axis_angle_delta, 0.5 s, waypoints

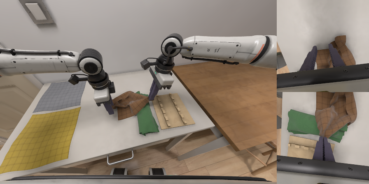R 452 -67 884, -4 16 -99, 97 23 0, 3. L 401 140 856, 0 0 -100, 97 23 0, 40. Base. Head 0 48. Camera 149 0 1260, 67 0 -74, 0 -100 0

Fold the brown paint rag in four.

right position: 0.0 0.1 -0.1; rotation: -0.99 0.16 0.00 0.7; gripper: 0.0
left position: -0.5 -2.0 -1.0; rotation: 0.97 -0.16 -0.17 0.4
base: 0.0 0.0 0.0
